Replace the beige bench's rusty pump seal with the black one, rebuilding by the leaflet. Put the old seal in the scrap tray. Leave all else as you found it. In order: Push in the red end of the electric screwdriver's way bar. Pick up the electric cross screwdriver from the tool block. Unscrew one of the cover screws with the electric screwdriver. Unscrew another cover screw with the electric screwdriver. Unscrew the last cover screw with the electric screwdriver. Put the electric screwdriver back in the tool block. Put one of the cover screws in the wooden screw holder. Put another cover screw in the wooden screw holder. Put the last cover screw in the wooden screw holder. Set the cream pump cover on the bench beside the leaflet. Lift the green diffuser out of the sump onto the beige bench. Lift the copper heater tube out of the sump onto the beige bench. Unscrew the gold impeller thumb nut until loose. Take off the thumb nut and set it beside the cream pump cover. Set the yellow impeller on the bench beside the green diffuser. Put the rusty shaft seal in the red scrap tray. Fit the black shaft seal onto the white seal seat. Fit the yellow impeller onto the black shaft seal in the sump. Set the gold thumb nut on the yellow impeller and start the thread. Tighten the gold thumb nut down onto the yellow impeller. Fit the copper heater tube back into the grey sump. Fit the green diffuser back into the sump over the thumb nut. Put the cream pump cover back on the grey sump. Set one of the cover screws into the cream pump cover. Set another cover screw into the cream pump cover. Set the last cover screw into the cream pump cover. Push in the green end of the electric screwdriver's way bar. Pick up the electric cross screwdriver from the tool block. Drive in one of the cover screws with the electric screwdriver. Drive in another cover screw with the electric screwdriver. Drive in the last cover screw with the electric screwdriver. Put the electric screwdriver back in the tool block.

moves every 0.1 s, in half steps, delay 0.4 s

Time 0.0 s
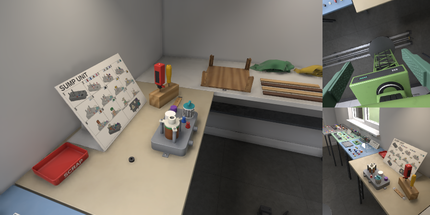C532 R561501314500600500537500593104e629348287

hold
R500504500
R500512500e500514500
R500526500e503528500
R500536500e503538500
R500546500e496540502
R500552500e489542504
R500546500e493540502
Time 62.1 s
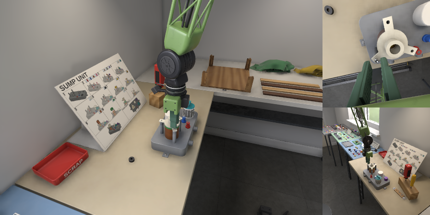C532 R511608388500600500533500594019e545437362

R500510500
R500520500
R499522502
R500516500
R500510500
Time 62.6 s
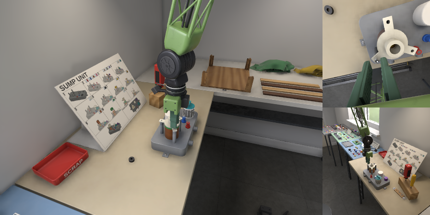C532 R511608387500600500533500594019e545437362

R500504500
hold
R500500500500500500481
R500500500
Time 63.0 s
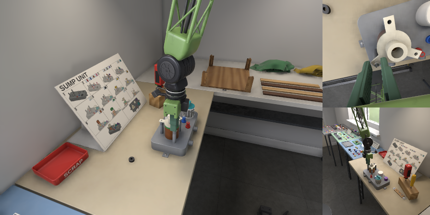C532 R511612387500600500533500594019e543440363

hold
hold
hold
hold
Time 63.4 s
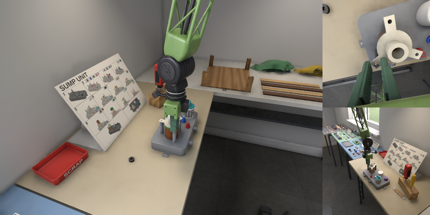C532 R511612387500600500533500594018e543440364

hold
hold
R500480500
R500458503
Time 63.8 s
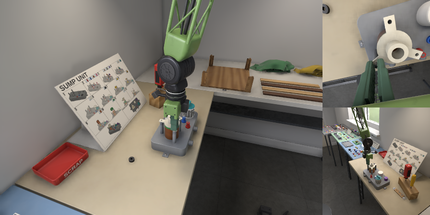C532 R511612387500600500533500594008e543440364

R503440512
R502438530
R504460556
R506490581
R506518593
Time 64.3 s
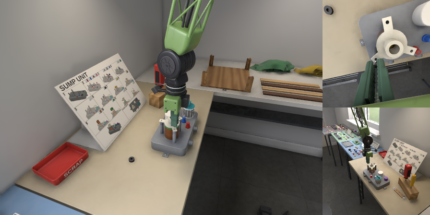C532 R511606388500600500533500594008e545437362

R508528595
R509530593
R507532592
R507532592
